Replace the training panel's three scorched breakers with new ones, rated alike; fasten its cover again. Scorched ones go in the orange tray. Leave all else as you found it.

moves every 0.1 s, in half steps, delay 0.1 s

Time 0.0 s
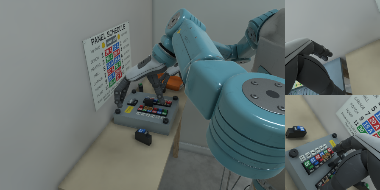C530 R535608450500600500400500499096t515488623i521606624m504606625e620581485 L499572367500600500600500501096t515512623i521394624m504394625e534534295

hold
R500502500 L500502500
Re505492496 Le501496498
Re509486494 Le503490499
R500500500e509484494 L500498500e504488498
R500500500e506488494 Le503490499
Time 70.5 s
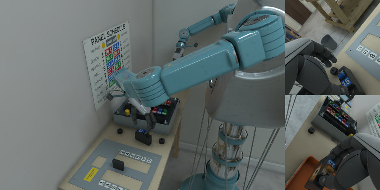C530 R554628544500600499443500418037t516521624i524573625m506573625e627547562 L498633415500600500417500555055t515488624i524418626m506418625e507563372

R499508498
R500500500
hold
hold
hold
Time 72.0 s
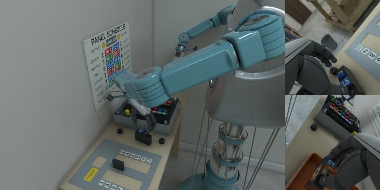C530 R554633544500600500443500418037t514521624i524573625m506573625e625549562 L498636415500600500416500555055t515488624i524418626m506418625e508565373

R499536503 L501530502
R502528499 L500526500
R502516499 L500516500
hold
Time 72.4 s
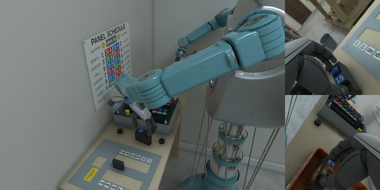C530 R554641544500600500443500418037t514521624i524573625m506573625e623552561 L498641415500600500417500555055t515488624i524418626m506418625e509567375

hold
hold
R500502500t502520495i499490498m500490497 Lt500494500i500505500m500505500
Rt500500499i500499500m500499500 L502500499
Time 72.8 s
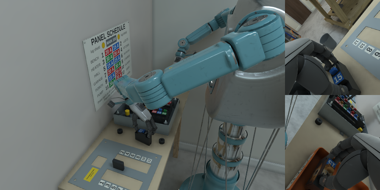C530 R554641544500600500443500418037t514521624i524573625m506574625e623552561 L498642415500600500417500555053t515487624i524419626m506419625e509567375

R500502500t500499500i500501500m500501500 Lt500494500i500505500m500505500
Rt500499500i500502500m500502500 Lt500496500i500506500m500505500
R500500500t500499500i500502500m500502500 Lt500496500i500506500m500505500
R500496500t500499500i500503500m500503500 L498500501t500501500i500506500m500505500
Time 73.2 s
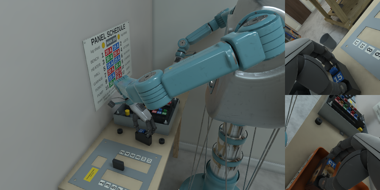C530 R554641544500600500443500418043t514518624i524575625m506576626e623552561 L499642415500600500417500555041t515482624i524426626m506426625e509567375

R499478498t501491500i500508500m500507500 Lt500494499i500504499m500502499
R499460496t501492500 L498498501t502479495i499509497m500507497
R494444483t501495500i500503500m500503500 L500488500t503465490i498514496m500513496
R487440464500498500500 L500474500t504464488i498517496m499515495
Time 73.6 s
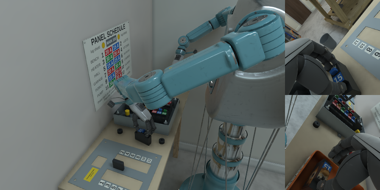C530 R554634543500600500443500418057t515511624i524582625m506582626e625548562 L498641415500600500417500555038t515480624i524427625m506427625e509567375

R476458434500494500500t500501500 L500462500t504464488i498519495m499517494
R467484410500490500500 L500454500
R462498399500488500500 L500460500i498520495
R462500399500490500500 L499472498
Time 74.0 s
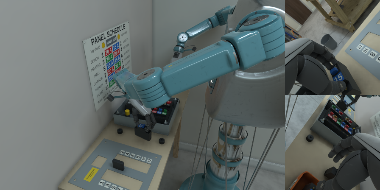C530 R547628526500600500448500414055t515511624i524582625m506582626e620550562 L498632415500600500417500555030t515475624i523430625m506429624e507564372

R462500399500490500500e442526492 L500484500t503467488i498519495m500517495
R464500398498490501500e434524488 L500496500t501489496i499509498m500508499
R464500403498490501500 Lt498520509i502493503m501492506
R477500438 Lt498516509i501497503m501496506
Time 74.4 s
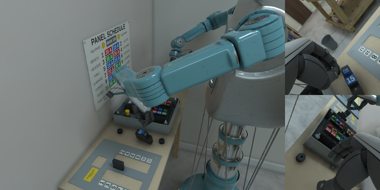C530 R539628504500600500455500411055t515512624i524582625m506582626e606556559 L498631415500600500417500555000t517452618i523442623m506444621e507563371

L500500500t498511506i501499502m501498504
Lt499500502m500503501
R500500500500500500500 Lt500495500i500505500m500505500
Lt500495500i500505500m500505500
